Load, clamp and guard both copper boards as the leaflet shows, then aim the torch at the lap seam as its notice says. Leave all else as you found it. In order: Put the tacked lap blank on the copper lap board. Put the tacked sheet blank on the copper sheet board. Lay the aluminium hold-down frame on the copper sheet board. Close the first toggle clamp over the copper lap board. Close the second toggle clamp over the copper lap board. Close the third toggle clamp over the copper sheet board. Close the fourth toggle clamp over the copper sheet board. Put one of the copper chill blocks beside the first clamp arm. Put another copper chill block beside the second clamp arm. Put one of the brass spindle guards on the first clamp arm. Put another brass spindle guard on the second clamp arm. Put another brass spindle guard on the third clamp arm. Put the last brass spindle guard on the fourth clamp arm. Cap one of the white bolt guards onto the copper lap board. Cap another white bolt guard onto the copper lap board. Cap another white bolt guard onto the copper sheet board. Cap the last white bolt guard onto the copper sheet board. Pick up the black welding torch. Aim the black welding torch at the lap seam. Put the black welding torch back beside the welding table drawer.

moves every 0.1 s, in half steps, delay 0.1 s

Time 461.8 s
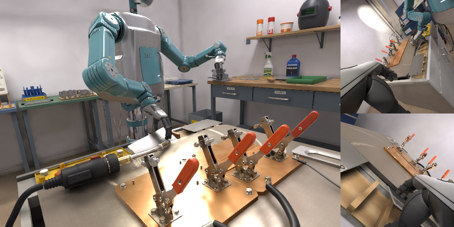C514 R488574467506599491560489421072t511503624i521591625m504591625e443505428 L572524570497598483516517597096t515512623i521394624m504394625e526503639

Rt508496500
Rt508498500i500498499m500498500
Rt508499500m500498500
Rt508500501i499498500
Rm500497500
R498498504504502500500t508501501
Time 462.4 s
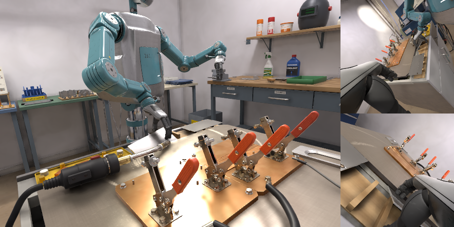C514 R487574467506599490560488421074t513501623i521590625m504590625e442505428 L572524570497598483516517597096t515512623i521394624m504394625e526503639

R494498504506502502500
R488498501508502504500t508501500i500498500
R482496499510502504500t507501500
R478496495510502506500
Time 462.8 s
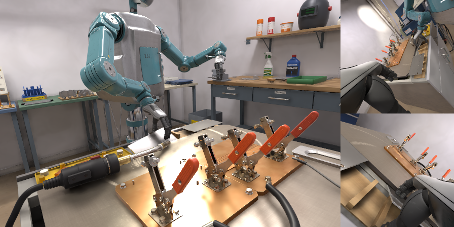C514 R486573467505600493561491421073t517503624i521590625m504591625e441504427 L572524570497598483516518597096t515512623i521394624m504394625e526503639

R476496493508502506500t502501500m500495500
R476498491508502506500t496501500
R476498491508502506500t494501500i500498501m500494501
R475500489
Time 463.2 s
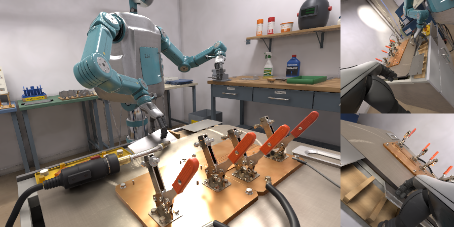C514 R482571466502600498560497420072t520504624i521589625m505591625e437500424 L572524570497598483516518597096t515512623i521394624m504394625e526503640

R475504489m499493500
R475506487
R475506487500500502500
R475506489
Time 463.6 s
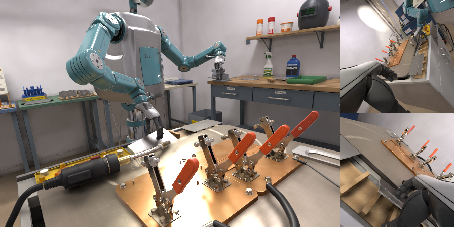C514 R479571463501600499560499420071t516504624i521589626m505591626e433497422 L572524570497598483516518597096t515512623i521394624m504394625e526503639

R475504489m499494500
R475504489502502502500
R475506487
R480506491m499494500
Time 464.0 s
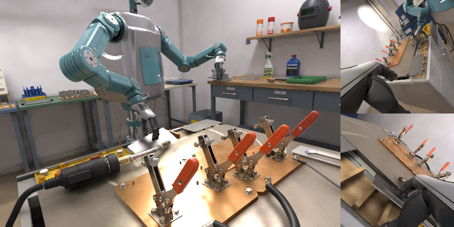C514 R474570460502600498560498420070t515504624i521589626m504590625e429494421 L572524570497598483516518597096t515512623i521394624m504394625e526503639

hold
hold
Rt500503500
Rt501510501m500496500
hold
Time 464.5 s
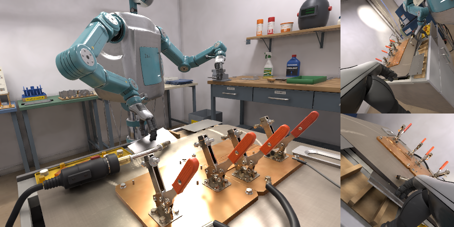C514 R473571459502600498560498420069t515505624i521589626m504590625e427493420 L572524570497598483516518597096t515512623i521394624m504394625e526503639

Rt501509501
Rt501509500m499496500
Rt501509500
Rt501507500m499497500
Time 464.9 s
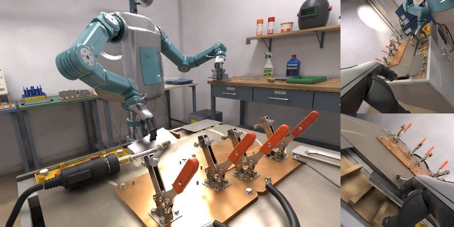C514 R472571459502600498560498420058t517516625i521589626m504590625e427493420 L572524570497598483516518597096t515512623i521394624m504394625e526503639

Rt500505500
hold
hold
hold
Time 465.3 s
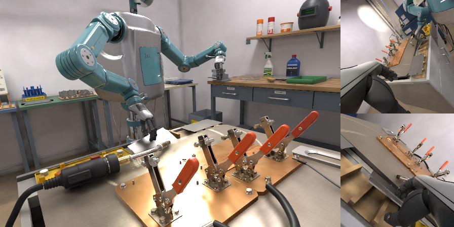C514 R472571459502600498560498420050t517524625i522588626m504590625e427493420 L572524570497598483516518597096t515512623i521394624m504394625e526503639

Ri500494500m500499500
hold
hold
Rt500501499
hold
hold
Rt500501500i500496500
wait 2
R490512500487496487500e504518510
R488518499473492473500e503538522
R488518499469492468500e499544526
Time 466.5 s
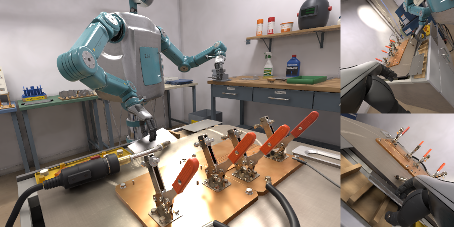C514 R472572459509599492561488422048t518526625i522588625m504590625e427495421 L572524570497598483516518597096t515512623i521394624m504394625e526503639

R490516498473492471500i499495501e499538526
R494510498485496481500e499522516
hold
R498502500500500500500
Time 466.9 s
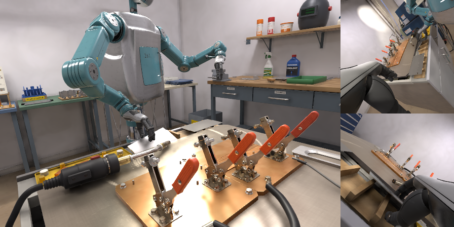C514 R471574458526594477560466428047t518526625i522587626m504589625e427502426 L572524570497598483516518597096t515512623i521394624m504394625e526503639

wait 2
Rt497503500i500504499m500495500
hold
Rt498503500m500495500
R500502500t500503500m500501500
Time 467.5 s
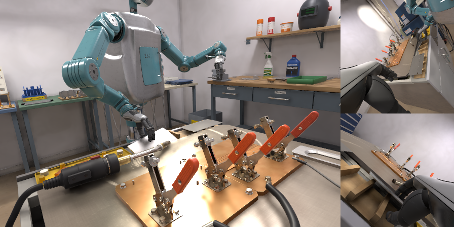C514 R471574458526594478560466428045t515528625i522589626m504587625e427502426 L572524570497598483516518597096t515512623i521394624m504394625e526503639

Rt500503500m500501500
Rt500503500
hold
Rt500502500
Rt500503500
hold
Rt500503500
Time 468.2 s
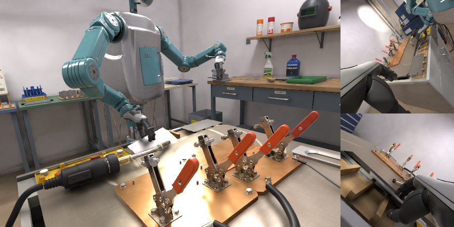C514 R471574458526594478560466428041t515533625i522591625m504589625e427502426 L572524570497598483516518597096t515512623i521394624m504394625e526503639

Rt500503500
hold
Rt500503500
Rt500503500
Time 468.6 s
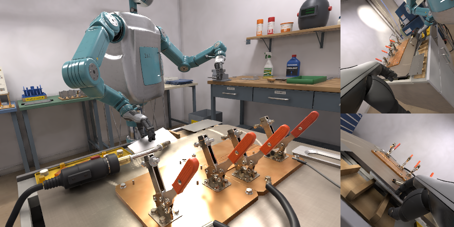C514 R471574458526594478560466428038t516537625i522591625m504589625e427502426 L572524570497598483516518597096t515512623i521394624m504394625e526503639

Rt500503500
Rt499503500
Rt499504500
Rt500503499i499498500m500499500
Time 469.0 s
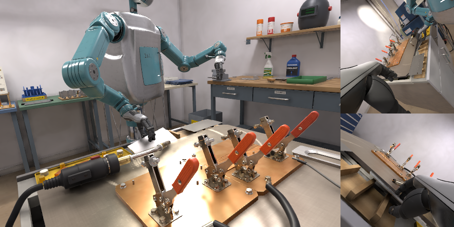C514 R471574458526594478560466428034t515541625i522591625m504589625e427502426 L572524570497598483516518597096t515512623i521394624m504394625e526503639

Rt501506497i499495500m500497500
hold
Rt500504499i500496500m500497500
hold
hold
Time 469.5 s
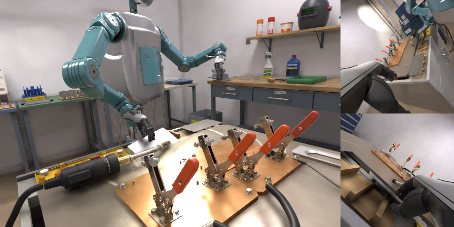C514 R471574458526594477560466428025t516547622i521587625m504587625e427502426 L572524570497598483516518597096t515512623i521394624m504394625e526503639

Rt500501500i500497500m500497500
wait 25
R498502502500498498500
R498502502496498496500
R498502500496498494500e488508507
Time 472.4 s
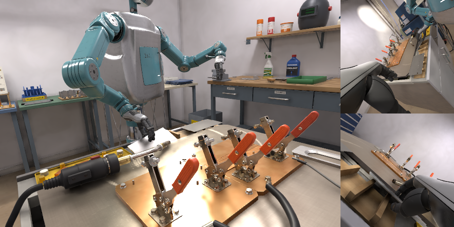C514 R471574458527594477560465428023t516548622i521587625m504587625e427502426 L572524570497598483516518597096t515512623i521394624m504394625e526503639

R498502500496498494500
R498504500494498494500t500501500i500497501
R500504500494498492500
R500502500496496492500i500497500e488506507
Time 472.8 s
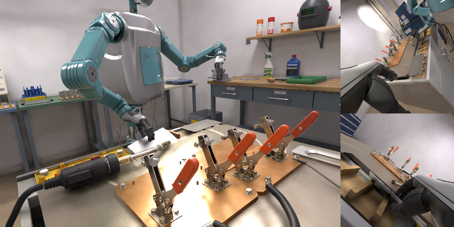C514 R471574458531591474560460431023t516549622i521586625m504586625e426504427 L572524570497598483516518597096t515512623i521394624m504394625e526503639

R498502500496496494500
R498502498496498496500
hold
Rm500498500
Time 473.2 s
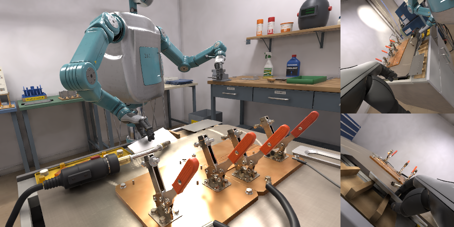C514 R471574457536589472559455433021t516549622i521585625m504586625e424505428 L572524570497598483516518597096t515512623i521394624m504394625e526503639

hold
Ri500498500
hold
hold
hold
hold
hold
hold
hold
hold
Ri500498500
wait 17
R500502500498500498500
R502502498496500496500
R502500496496498494500e490504504
R502500496496498494500t500501500i500498500
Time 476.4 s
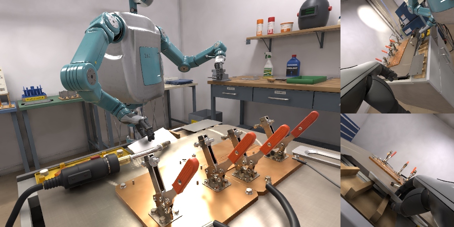C514 R471575457538588471558453434020t516549623i521584625m504585625e424505429 L572524570497598483516518597096t515512623i521394624m504394625e526503639

R502500496496498494500m500499500e486502505
R504500496496498494500t500502499i500498500m500498500
R502500496496498496500t500502499i500498500
R502500496496498494500t500503499i500497500m500498500
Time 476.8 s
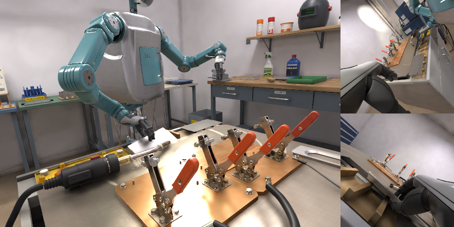C514 R472574456542585469557448436017t516550622i521582625m504583625e421506430 L572524570497598483516518597096t515512623i521394624m504394625e526503639

R502500494496500494500t499492503i500495500m500495500e492504504
R502500496496500494500i500495500m500495500e488504505
R502500496496498496500i500495500m500495500e488502505
R502500496496498494500i500495500m500495500e492502504
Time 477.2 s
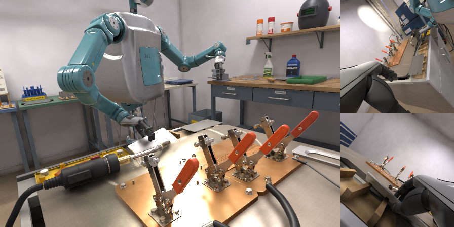C514 R473574455546582467555444438017t515546624i521577625m504579625e420507431 L572524570497598483516518597096t515512623i521394624m504394625e526503639

R502500496496498494500t500499500i500495500m500495500
R502500496496498494500i500495500m500495500
R502500496496498496500i500501500m500495500
R502500496496500496500m500495500
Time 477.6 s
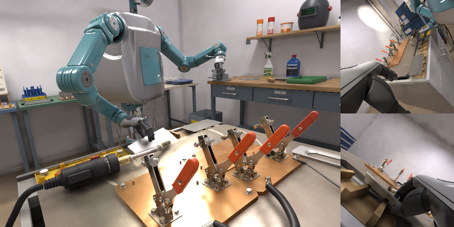C514 R473574454549580466554441440014t515544625i521572625m504573625e419507431 L572524570497598483516518597096t515512623i521394624m504394625e526503639

R502500498498500496500i500498500m500499500
R500502500t501510495i500490498m500497498
Rt503520490i500484496m500494497
Rt503522488i499484495m500492497
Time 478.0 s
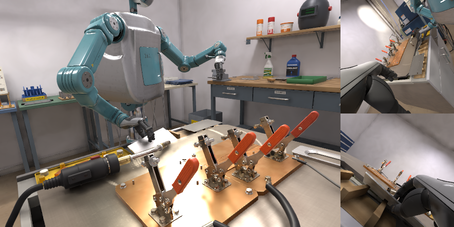C514 R474574454552578464553438442008t515546623i521569625m504569625e419508432 L572524570497598483516518597096t515512623i521394624m504394625e526503639

Rt502518490i499485496
Rt502518491
hold
R498498502
R496496504e488498501
R494494506e482498503
